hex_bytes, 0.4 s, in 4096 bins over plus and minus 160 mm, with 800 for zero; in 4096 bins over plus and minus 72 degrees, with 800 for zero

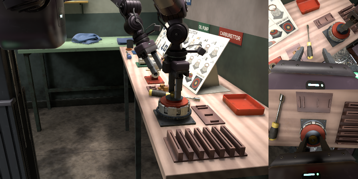R 140 317 797, 0 100 0, 25 0 -97, 44. L 94 284 989, 48 84 -25, -47 0 -88, 66. Base. Camera 388, 0 36 93, 100 1 0

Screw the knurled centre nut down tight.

8068047FF7FD8032AD997800800800800800800660800800800
